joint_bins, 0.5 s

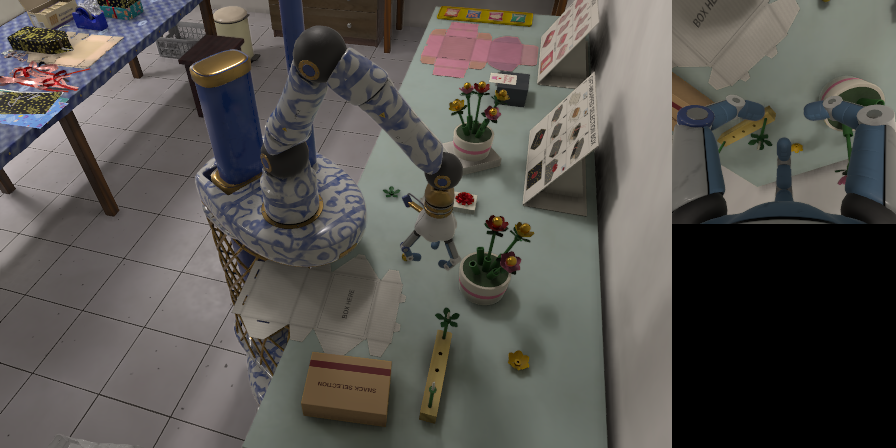R joints 5 22 29 121 -18 42 -21, 419 122 182, 0 -3 -100, 55 83 -2, 48, tips 0 -32 133, 28 16 133, -28 16 133. Torso joints 593. Base. Camera 886 -538 1085, -55 45 -70, 67 74 -5

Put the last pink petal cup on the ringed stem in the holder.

85 108 145 169 131 107 174 87 128 128 128 128 128 128 128 128 128 128 128 128 128
